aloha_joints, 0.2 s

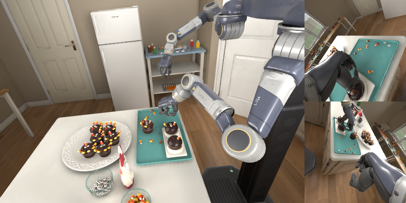R joints 89 100 -114 100 -45 45 110, 389 -349 148, 0 0 -100, 58 82 0, 9, tips 18 30 107, 18 64 108, 6 43 74, -10 41 66, -22 39 60. L joints 29 45 -91 105 18 -72 42, 433 -23 76, 6 2 -100, -85 52 -4, 0, tips 17 -34 107, 19 -56 108, 6 -44 69, -10 -41 61, -21 -40 55. Torso joints 719. Base. Camera 495 651 575, 1 -86 -52, -99 5 -10
[0.501, 0.789, -1.589, 1.836, 0.313, -1.256, 0.741, 0.00, 0.017, -0.034, 0.107, 0.019, -0.056, 0.108, 0.006, -0.044, 0.069, -0.010, -0.041, 0.061, -0.021, -0.040, 0.055, 1.549, 1.743, -1.987, 1.741, -0.782, 0.786, 1.914, 0.09, 0.018, 0.030, 0.107, 0.018, 0.064, 0.108, 0.006, 0.043, 0.074, -0.010, 0.041, 0.066, -0.022, 0.039, 0.060, 0.719, 0.000, 0.000, 0.000]

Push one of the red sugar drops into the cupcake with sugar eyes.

[0.684, 0.768, -1.716, 1.947, 0.280, -1.256, 0.702, 0.00, 0.017, -0.037, 0.105, 0.019, -0.053, 0.107, 0.006, -0.044, 0.069, -0.010, -0.041, 0.062, -0.021, -0.040, 0.055, 1.547, 1.740, -1.988, 1.736, -0.782, 0.788, 1.912, 0.09, 0.018, 0.029, 0.107, 0.017, 0.064, 0.108, 0.006, 0.043, 0.074, -0.010, 0.041, 0.065, -0.021, 0.039, 0.060, 0.720, 0.000, 0.000, 0.000]
